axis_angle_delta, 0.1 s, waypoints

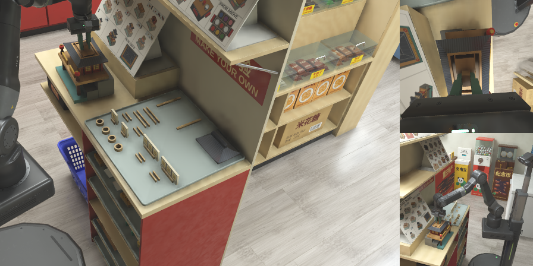R 567 262 180, 1 0 -100, -97 26 -1, 17. Base. Camera -240 -1009 1179, 57 44 -69, 70 -70 12

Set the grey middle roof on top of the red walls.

position: 0.0 0.0 -0.1; rotation: -0.66 0.75 0.06 0.4; gripper: 2.6
base: 0.0 0.0 0.0
